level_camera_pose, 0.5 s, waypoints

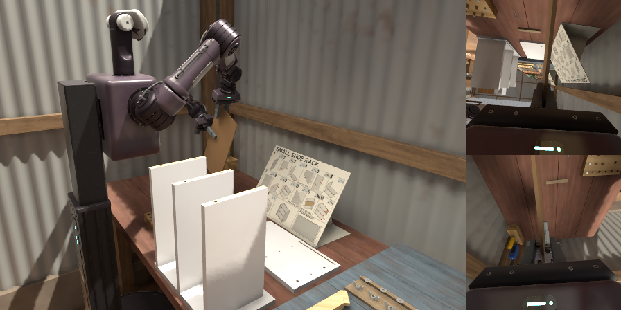R -53 308 1520, -24 91 34, -82 -1 -57, 28. L -76 413 1551, 51 43 -75, 83 1 56, 4. Base. Camera 711, 0 31 95, 100 -1 0
R487577630476591534418499443028 L481603638551543425583501556004 B500500500

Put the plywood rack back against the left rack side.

R486578631476591534417499444000 L481603638550543425583501556000
